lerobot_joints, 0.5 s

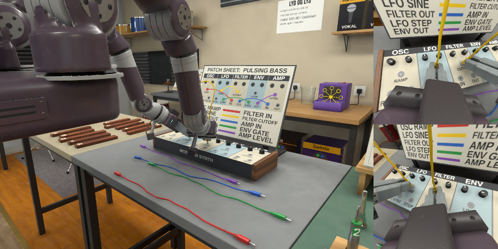R joints -11 47 69 47 -21 -43 7, 577 -33 88, 76 40 -52, 46 -89 0, 9. L joints -10 40 78 41 -13 -33 5, 577 67 86, 75 -26 -60, -34 -94 -1, 9. Torso joints 825. Base. Camera -130 -599 363, 71 67 -25, 68 -73 -2
{"right_j1.pos": -11.0, "right_j2.pos": 47.2, "right_j3.pos": 69.4, "right_j4.pos": 46.7, "right_j5.pos": -21.0, "right_j6.pos": -42.8, "right_j7.pos": 6.8, "right_grip.pos": 9, "left_j1.pos": -10.3, "left_j2.pos": 40.4, "left_j3.pos": 78.2, "left_j4.pos": 40.7, "left_j5.pos": -13.2, "left_j6.pos": -32.6, "left_j7.pos": 5.1, "left_grip.pos": 9, "t1.pos": 824.9, "forward.pos": 0.0, "left.pos": 0.0, "turn_left.pos": 0.0}

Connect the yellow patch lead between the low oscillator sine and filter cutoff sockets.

{"right_j1.pos": -10.9, "right_j2.pos": 50.5, "right_j3.pos": 68.3, "right_j4.pos": 44.9, "right_j5.pos": -21.3, "right_j6.pos": -42.8, "right_j7.pos": 7.0, "right_grip.pos": 0, "left_j1.pos": -10.2, "left_j2.pos": 43.9, "left_j3.pos": 77.0, "left_j4.pos": 39.0, "left_j5.pos": -13.5, "left_j6.pos": -32.7, "left_j7.pos": 5.2, "left_grip.pos": 0, "t1.pos": 824.4, "forward.pos": -0.2, "left.pos": -0.1, "turn_left.pos": 0.0}
